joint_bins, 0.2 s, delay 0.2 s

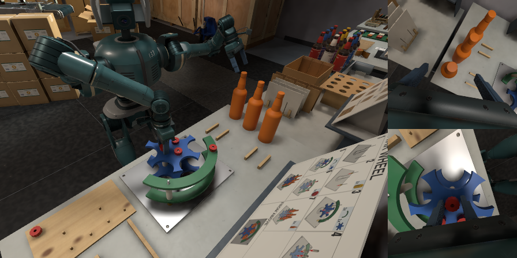R joints 128 18 -133 104 -56 58 161, 428 -90 149, -1 -1 -100, -99 15 1, 39. L joints 140 105 -97 132 -95 107 43, 313 453 303, 50 18 -85, 35 -94 0, 110. Torso joints 368. Base. Camera 919 -362 724, -57 49 -65, 63 78 3

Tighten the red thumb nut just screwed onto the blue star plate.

119 135 140 129 116 137 56 88 128 128 128 128 128 128 128 255 128 128 128 128
